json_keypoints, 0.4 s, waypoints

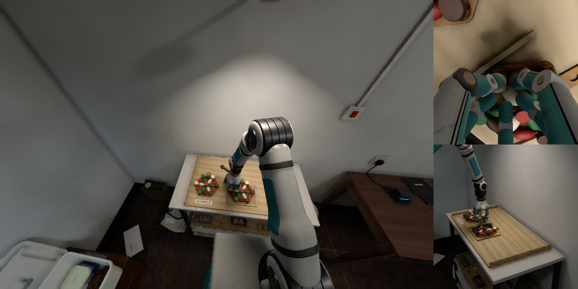R 517 141 76, 0 1 -100, 0 -100 -1, 24, tips 0 -20 147, 20 -6 147, 12 17 147, -12 16 147, -19 -6 147. Base. Camera 23 197 953, 70 7 -71, 10 -99 0
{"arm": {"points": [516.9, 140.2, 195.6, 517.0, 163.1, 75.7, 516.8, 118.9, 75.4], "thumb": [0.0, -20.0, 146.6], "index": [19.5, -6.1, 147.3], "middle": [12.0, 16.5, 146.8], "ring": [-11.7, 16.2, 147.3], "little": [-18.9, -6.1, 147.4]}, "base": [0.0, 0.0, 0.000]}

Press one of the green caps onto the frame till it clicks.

{"arm": {"points": [552.3, 117.9, 189.3, 552.6, 132.2, 69.4, 552.4, 105.1, 69.2], "thumb": [0.0, -12.5, 145.6], "index": [9.8, -3.4, 144.7], "middle": [7.0, 9.2, 145.0], "ring": [-6.0, 8.4, 144.7], "little": [-9.1, -3.4, 144.8]}, "base": [-0.3, -0.2, 0.000]}
